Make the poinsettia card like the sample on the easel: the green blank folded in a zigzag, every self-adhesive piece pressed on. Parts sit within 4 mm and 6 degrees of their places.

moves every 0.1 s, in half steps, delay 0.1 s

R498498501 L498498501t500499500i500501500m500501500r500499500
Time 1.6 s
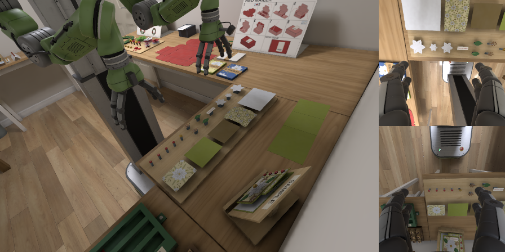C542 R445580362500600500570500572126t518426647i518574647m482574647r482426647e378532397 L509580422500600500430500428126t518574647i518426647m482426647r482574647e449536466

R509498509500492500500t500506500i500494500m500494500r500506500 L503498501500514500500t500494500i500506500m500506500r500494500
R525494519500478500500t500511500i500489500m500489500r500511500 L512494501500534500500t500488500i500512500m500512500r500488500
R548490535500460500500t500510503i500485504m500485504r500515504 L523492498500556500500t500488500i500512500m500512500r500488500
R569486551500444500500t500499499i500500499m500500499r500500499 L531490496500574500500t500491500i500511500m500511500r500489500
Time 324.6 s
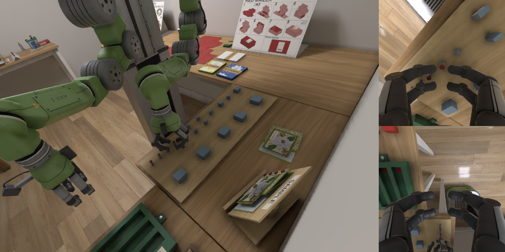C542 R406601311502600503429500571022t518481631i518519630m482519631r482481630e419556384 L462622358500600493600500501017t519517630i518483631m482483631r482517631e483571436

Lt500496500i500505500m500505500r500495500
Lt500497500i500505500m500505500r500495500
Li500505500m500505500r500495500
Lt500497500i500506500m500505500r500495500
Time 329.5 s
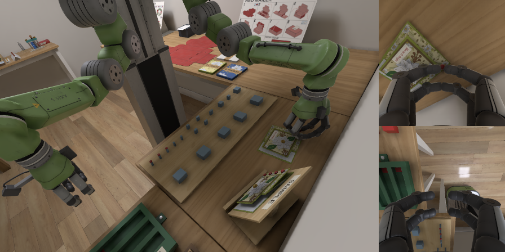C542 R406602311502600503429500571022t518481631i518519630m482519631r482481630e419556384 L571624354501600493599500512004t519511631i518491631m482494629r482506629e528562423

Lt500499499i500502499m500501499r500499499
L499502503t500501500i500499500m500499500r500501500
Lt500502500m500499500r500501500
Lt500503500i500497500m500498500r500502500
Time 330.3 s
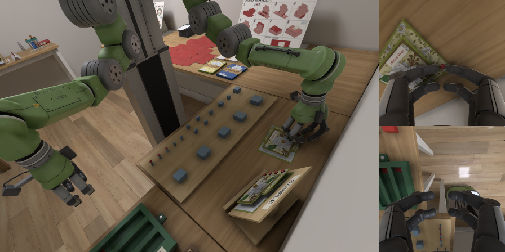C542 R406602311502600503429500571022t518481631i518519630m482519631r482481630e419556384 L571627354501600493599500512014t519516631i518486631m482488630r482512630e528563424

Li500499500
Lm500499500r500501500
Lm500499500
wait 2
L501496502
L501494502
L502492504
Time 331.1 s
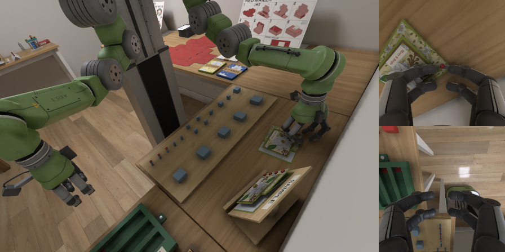C542 R406601311502600503429500571022t518481631i518519630m482519631r482481630e419556384 L571627354501600493599500512017t519517631i518484631m482484630r482516630e528563423

L502494504
hold
Lt500497499i500503499m500503500r500498500
Lt500494499i500506499m500505500r500495500
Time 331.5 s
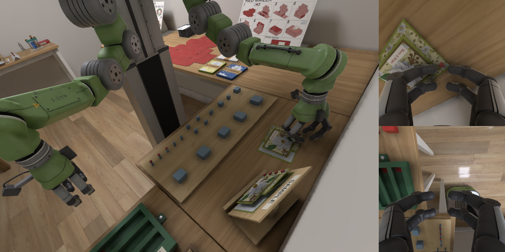C542 R406601311502600503429500571022t518481631i518519630m482519631r482481630e419556384 L571626354501600493599500512017t519517631i518484631m482484630r482516630e528562423

Lt500495500
Lt500496500i500505500m500505500r500495500
Lt500497500i500505500m500505500r500495500
Lt500497500i500504500m500505500r500495500
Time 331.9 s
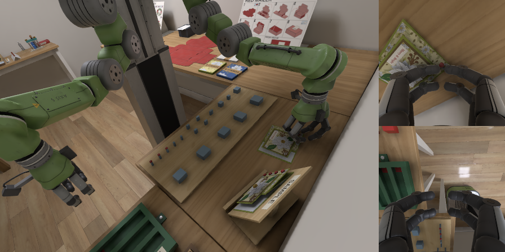C542 R406602311502600503429500571022t518481631i518519630m482519631r482481630e419556384 L571626354501600493599500512006t519512630i518489630m482488630r482511630e528562423

Lt500497500i500505500m500505500r500495500
Lt500496500i500504500m500505500r500495500
Lt500496500
Lt500501500i500501500m500501500r500499500
Lt500498498i500504497m500505497r500495497
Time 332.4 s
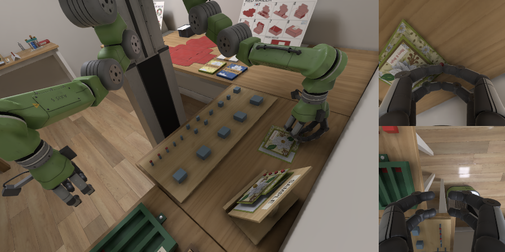C542 R406601311502600503429500571022t518481631i518519630m482519631r482481630e419556384 L571626354501600493599500512000t519508630i518495630m482494631r482506631e528562423

Lt500498498i500505497
L499500503t500496498i500506497m500506496r500494496
L499506503t500498499i500504499m500505498r500496498
L499512503t500498499
L498514505
L496516506t500497499i500505498m500506497r500494497
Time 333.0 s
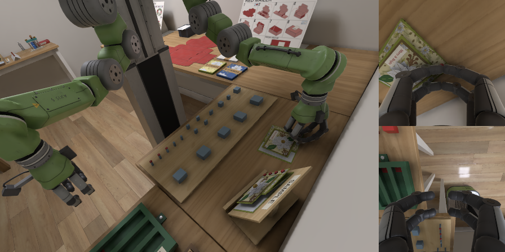C542 R406601311503600503429500571022t518481631i518519630m482519631r482481630e419556384 L571627354501600493599499512000t519508630i518495630m482494631r482506631e528563423

L496516506501500502500t500495498i500506497m500508496r500492496
hold
hold
L498510505t500496499
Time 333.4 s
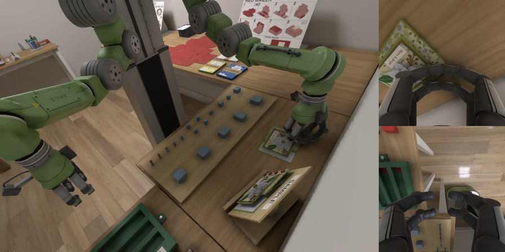C542 R406601311503600502429500570022t518481631i518519630m482519631r482481630e419556384 L571628354501600493599500512000t519507629i518496629m482495631r482506631e528562423

L498506505
L498502505
L500498504
L499496503m500507495
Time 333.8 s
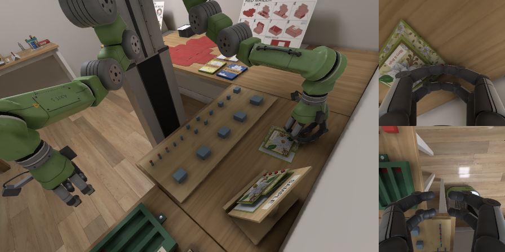C542 R406602311502600503429500571022t518481631i518519630m482519631r482481630e419556384 L571628354501600493599500512000t519507630i518496630m482495631r482506631e528562423

L499490503
L499474503t500500499i500502498m500502497r500497497
L495460503t500506500i500493500m500494499r500505499
L472454503t500510501i500488501m500489500r500511500
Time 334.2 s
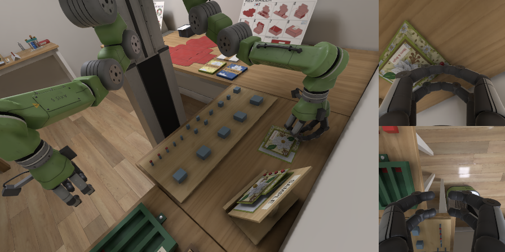C542 R406601311502600503429500571022t518481631i518519630m482519631r482481630e419556384 L571624354501600493599500512000t519508630i518495630m482494631r482506631e528562423

L443456502t500509500i500488500m500489500r500511500
L415472500500502500500i500492501
L399488500500504500500t500502500i500496500e449524515
L393496501501504502500m500499500e449526515
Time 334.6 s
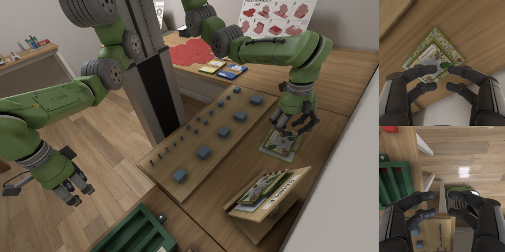C542 R406601311502600503429500571022t518481631i518519630m482519631r482481630e419556384 L557617354501600493599499511017t519517630i518484630m482483630r482516630e522563426

L393498501501504502500
L394498500
L393498501501504502500
L392498499
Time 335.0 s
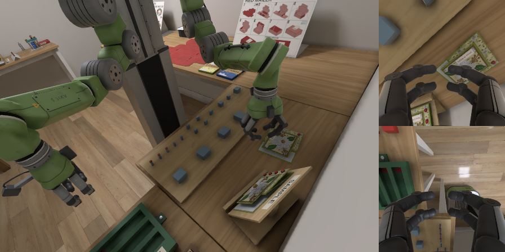C542 R406602311502600503429500571022t518481631i518519630m482519631r482481630e419556384 L534616353501600493600499509019t519518631i518483631m482483630r482517630e511568430

L392498499501504502500
L393498501
L394496500501504502500
L394496500
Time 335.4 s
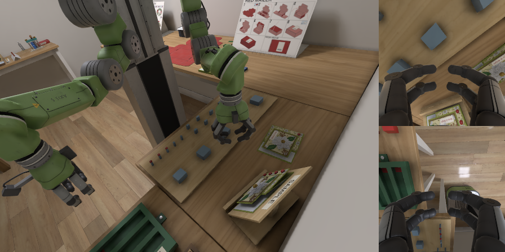C542 R406602311502600503429500571022t518481631i518519630m482519631r482481630e419556384 L511616353501600493600500507019t519518631i518483631m482483630r482517630e501569432

L394498502498504501500
L395498501498504501500
L394496500501504502500
L394496500
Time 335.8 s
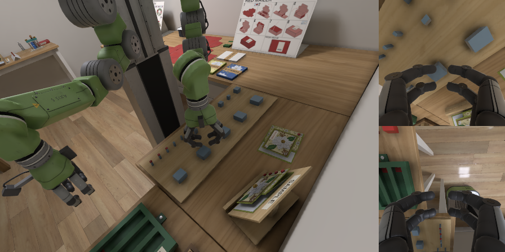C542 R406601311502600503429500571022t518481631i518519630m482519631r482481630e419556384 L488616353501600493600499504019t519518631i518483631m482483630r482517630e493569433

L394498500499504503500
L396496499498504501500
L402496500
L422496501501502502500e469494487
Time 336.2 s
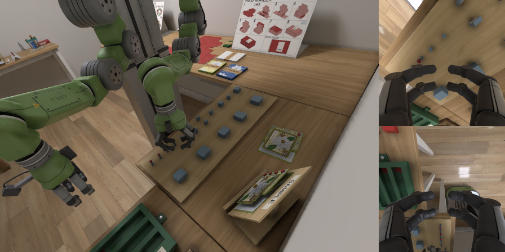C542 R406602311502600503429500571022t518481631i518519630m482519631r482481630e419556384 L465615352501600493600499501019t519518631i518483631m482483630r482517630e484567431

L447498502
L474498502
L492498502498500501500
hold
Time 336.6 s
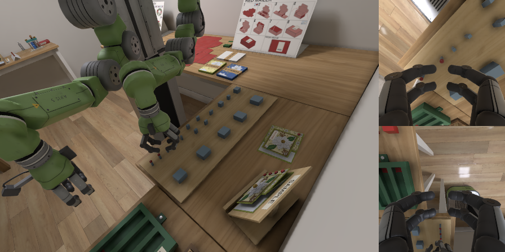C542 R406601311502600503429500571022t518481631i518519630m482519631r482481630e419557384 L455615352500600493600500501019t519518631i518483631m482483630r482517630e479565429

hold
L502512504
L502526504500502500500
L502530504
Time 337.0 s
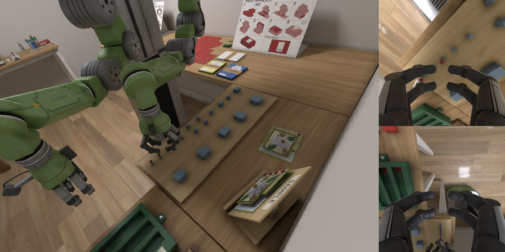C542 R406601311502600503429500571022t518481631i518519630m482519631r482481630e419557384 L455617352500600493600500501019t519518631i518483631m482483630r482517630e479566429

L501524502
L499514503
L500506504
hold
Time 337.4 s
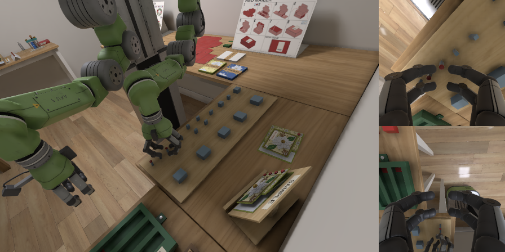C542 R406602311502600503429500571022t518481631i518519630m482519631r482481630e419557384 L455621352500600493600500500019t519518631i518483631m482483630r482517630e479568429

hold
Lt500496500i500503500m500503500r500497500
Lt500494500i500505500m500505500r500495500
hold
Lt500496500i500505500m500505500r500495500
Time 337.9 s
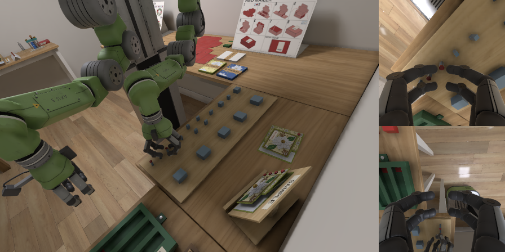C542 R406602311502600503429500571022t518481631i518519630m482519631r482481630e419557384 L455622352500600493600500500012t519513631i518485631m482485630r482514630e479568430

Lt500497500i500505500m500505500r500495500
Lt500497500i500505500m500505500r500495500
Lt500497500i500505500m500505500r500495500
Lt500496500i500500499m500505500r500495500
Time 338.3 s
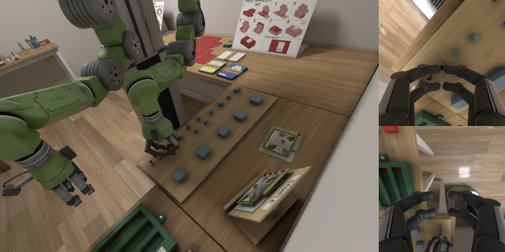C542 R406601311502600503429500571022t518481631i518519630m482519631r482481630e419557384 L455622352500600493600500500004t519510631i518489631m482491631r482509630e479568430

Lt500500499i500502499m500501500r500499500
L501500502t500498498i500505497m500503498r500497498
Lt500497497i500509495m500505496r500495496
hold
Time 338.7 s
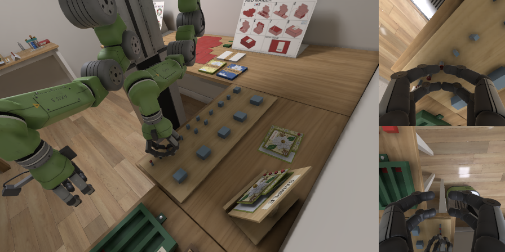C542 R406602311502600503429500571022t518481631i518519630m482519631r482481630e419557384 L455622352500600493600500500004t519509631i518489631m482493630r482507630e479568430

Lt500496497m500505497r500495497
Li500509496
L501496502
L501494502
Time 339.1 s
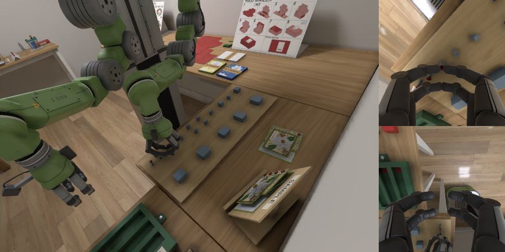C542 R406601311502600503429500571022t518481631i518519630m482519631r482481630e419557384 L455622352500600493600500500004t519510631i518490631m482494629r482506629e479568430

L501494502
L502490504
L509480504
L522472504
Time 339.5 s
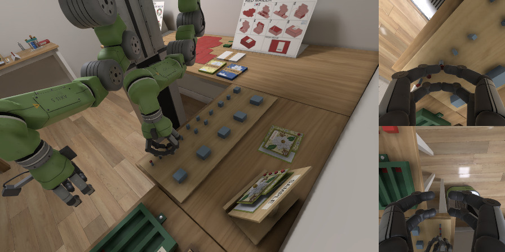C542 R406602311502600503429500571022t518481631i518519630m482519631r482481630e419557384 L456620352500600493600500500004t519510631i518490632m482494629r482506629e479568430

L554480504500498500500
L587492508500496500500
L604500510500496500500
L607500508500496500500
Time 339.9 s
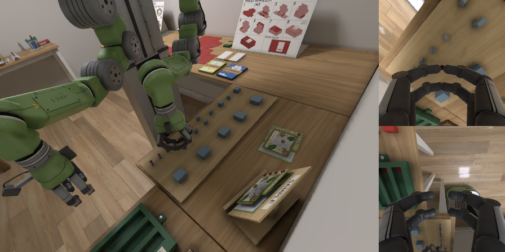C542 R406602311503600503429500571022t518481631i518519630m482519631r482481630e419557384 L470617353500600493600500502004t519510631i518490632m482494629r482506629e484568431

L607500508
L606498509499496498500
L605500508
L606500509502496499500
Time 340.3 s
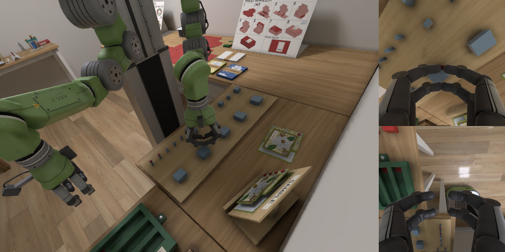C542 R406601311503600503429500571022t518481631i518519630m482519631r482481630e419557383 L493617354500600492600501504004t519510631i518490632m482494629r482506629e493570434

L607500508502496499500
L607500508499496498500
L606500509
Re499498498 L606498509499496498500e540504491
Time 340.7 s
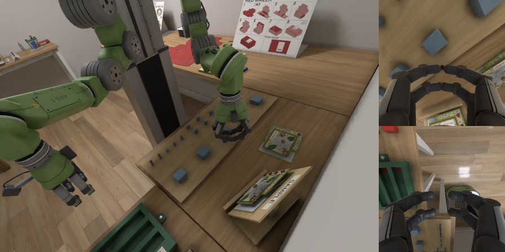C542 R406602311503600503429500571022t518481631i518519630m482519631r482481630e419557383 L516617356500600493600501507004t519510631i518490632m482494629r482506629e501570434

L606500509
L605500508499496498500
L607500508
L606500509499496498500
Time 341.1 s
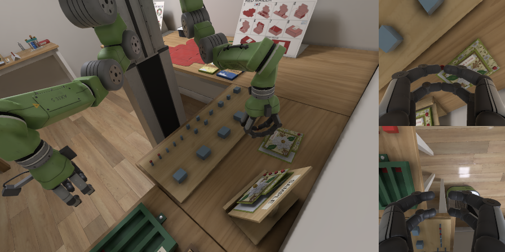C542 R406602311503600503429500571022t518481631i518519630m482519631r482481630e419556384 L539617357500600493600501509004t519510631i518490632m482494629r482506629e510570432

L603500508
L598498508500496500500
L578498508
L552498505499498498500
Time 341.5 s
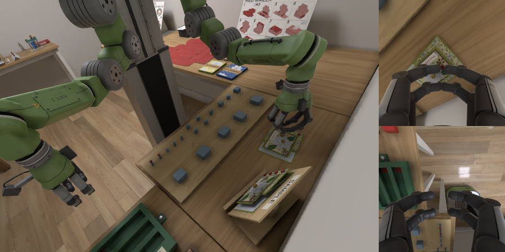C542 R406601311503600502429500571022t518481631i518519630m482519631r482481630e419556384 L561618358500600493599501512004t519510631i518490632m482494629r482506629e521566429

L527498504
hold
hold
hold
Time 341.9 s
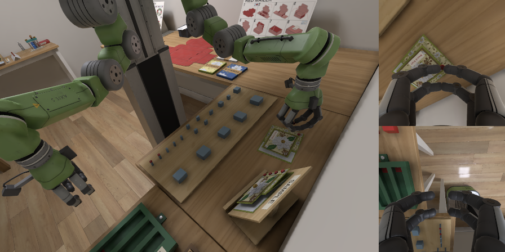C542 R406601311502600503429500571022t518481631i518519630m482519631r482481630e419556384 L566618359500600493599500512001t519509630i518492631m482494629r482506629e525564428

Lt500497499m500505498r500495498
hold
L501504502499500503500t500499499i500502498m500503498r500497498
L503512501497500508500t500503501i500497500m500498500r500502500
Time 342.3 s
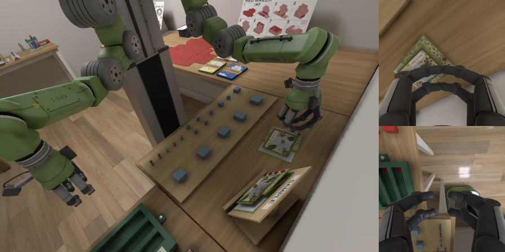C542 R406602311502600503429500571022t518481631i518519630m482519631r482481630e419556384 L566618358500600493599500512000t519507629i518495629m482494630r482506630e525564428

L505518502496500511500t500506501i500492501m500493501r500507501
L506524504496500513500t500506502i500492502m500493501r500508501
L506524504496500513500m500494501r500506501
L504520504496500511500
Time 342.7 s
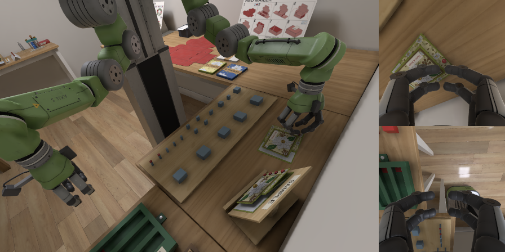C542 R406601311502600503429500571022t518481631i518519630m482519631r482481630e419556384 L567622358492599491599509512008t519513631i518488630m482488630r482512630e527564427

L504514503497500508500t500501500
L500514504i500499500
L499512503
L499512503
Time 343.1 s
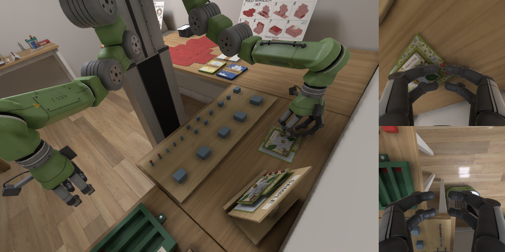C542 R406601311502600503429500571022t518481631i518519630m482519631r482481630e419556384 L567626358487599490598514512011t519514631i518486631m482486631r482514631e530564427

L501506502
hold
L496500502
L494500501
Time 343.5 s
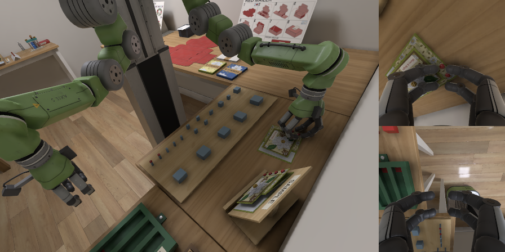C542 R406601311502600503429500571022t518481631i518519630m482519631r482481630e419556384 L568627358487599490598514512012t519514631i518486631m482486631r482514631e530564427

L492498502
L492496502
L492498502
L492498502
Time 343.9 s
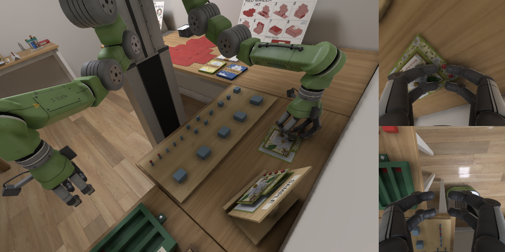C542 R406601311502600503429500571022t518481631i518519630m482519631r482481630e419556384 L566627358487599489598514512012t519514631i518486631m482486631r482514631e529565428

hold
hold
hold
L504498503
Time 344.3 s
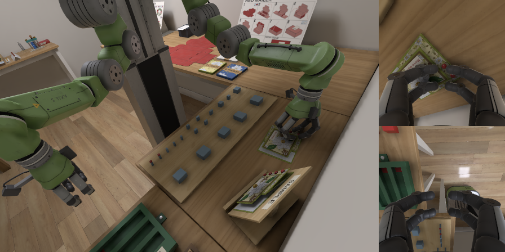C542 R406601311502600503429500571022t518481631i518519630m482519631r482481630e419556384 L565627358487599490598514512012t519514631i518486631m482486631r482514631e528565428

hold
hold
hold
L499494503501498493500
L499490503503498487500
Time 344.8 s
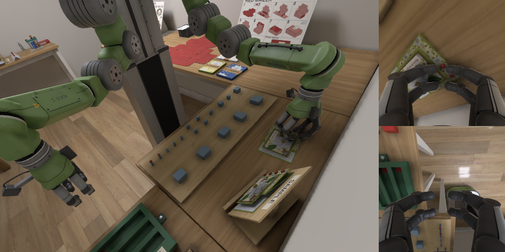C542 R406601311502600503429500571022t518481631i518519630m482519631r482481630e419556384 L566627358487599490598514512012t519514631i518486631m482486631r482514631e529565428

L497492504504500482500
L498494501505498479500
hold
hold
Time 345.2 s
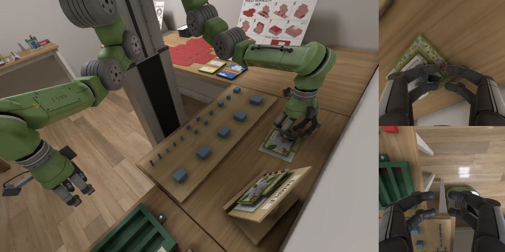C542 R406601311502600503429500571022t518481631i518519630m482519631r482481630e419556384 L566626358499600492599502514012t519514631i518486631m482486631r482514631e524567428

hold
Lt500495500i500505500m500505500r500495500
L499500503
Lt500495500i500505500m500505500r500495500
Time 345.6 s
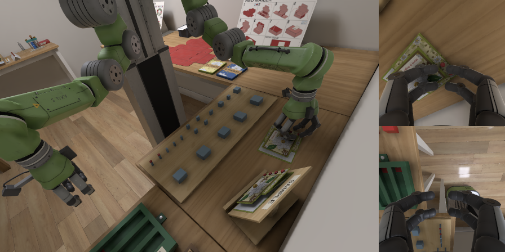C542 R406601311502600503429500571022t518481631i518519630m482519631r482481630e419556384 L566626358501600493599500514011t519513631i518486631m482487631r482513631e524567428

Lt500496500i500506500m500506500r500495500
Lt500496500i500505500m500505500r500495500
Lt500496500i500505500m500505500
Lt500500499i500502498m500502498r500498498
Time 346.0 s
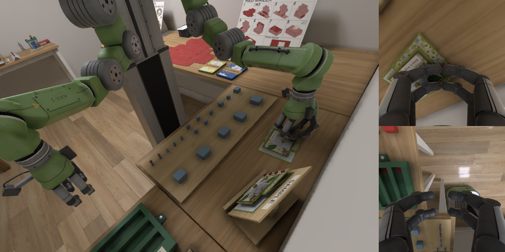C542 R406602311502600503429500571022t518481631i518519630m482519631r482481630e419556384 L566626358501600493599500514000t519507631i518493631m482493631r482507631e524567428

Lt500498498i500505497m500505497r500495497
L499502503
L499510503
L498514505
L498514505
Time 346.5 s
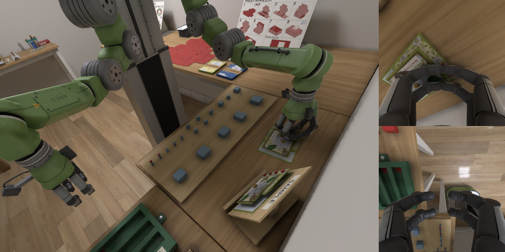C542 R406601311502600503429500571022t518481631i518519630m482519631r482481630e419556384 L566627358501600493599500514000t519507630i518494631m482494631r482506631e524567428

L498516505t500496498i500507497m500507496r500493496
Lm500508496
hold
Lr500493496
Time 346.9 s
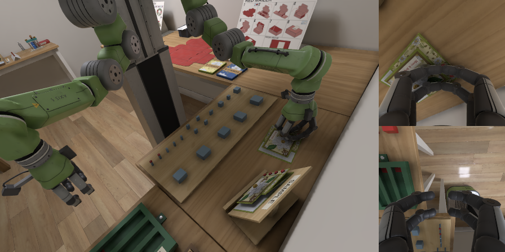C542 R406601311503600502429500571022t518481631i518519630m482519631r482481630e419556384 L565628358501600493599500514000t519506629i518495629m482494631r482506630e524567428

hold
L498512505
L500508504
L500504504
L500500504
L500498504
L502494504
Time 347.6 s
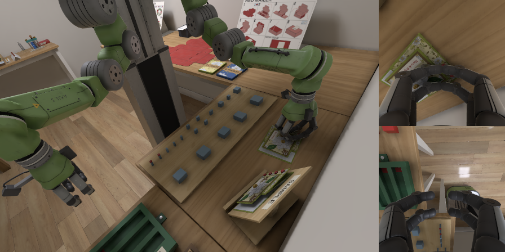C542 R406602311502600503429500571022t518481631i518519630m482519631r482481630e419556383 L565628358501600493599500514000t519506629i518495630m482495631r482506631e524567428

L502482504t500497499i500505498m500506497r500494497
L499466503t500503500i500498499m500499499r500501499
L482456500499502498500t500509501i500490500m500491500r500509500
L456452498t500511502i500488500m500488500r500511500
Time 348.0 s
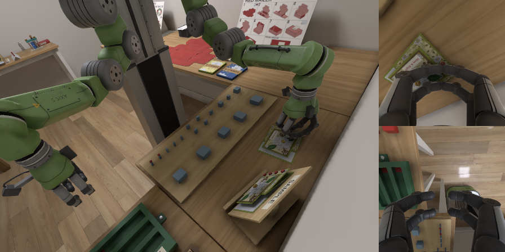C542 R406601311502600503429500571022t518481631i518519630m482519631r482481630e419556384 L566624358501600493599500514000t519507630i518495631m482494631r482506631e524566428

L428462494500502500500t500508500
L404480492501504502500
L394494491t500501499
L393498492501504502500
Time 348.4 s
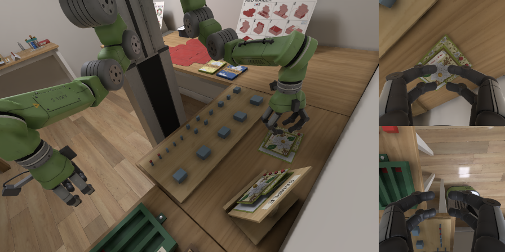C542 R406601311502600503429500571022t518481631i518519630m482519631r482481630e419556384 L552617357501600493599499512018t519517631i518483631m482483631r482516631e517567430

Re500498500 L393498492e455514505
L394498491500504500500
L394498491500504500500
L392498490501504502500
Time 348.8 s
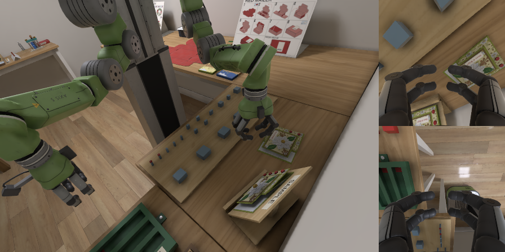C542 R406601311502600503429500570022t518481631i518519630m482519631r482481630e419556384 L528616354502600493600499509019t519518630i518483631m482482631r482517631e507570432

L393498492501504502500
L394498491
L394498491499504503500
L394496491
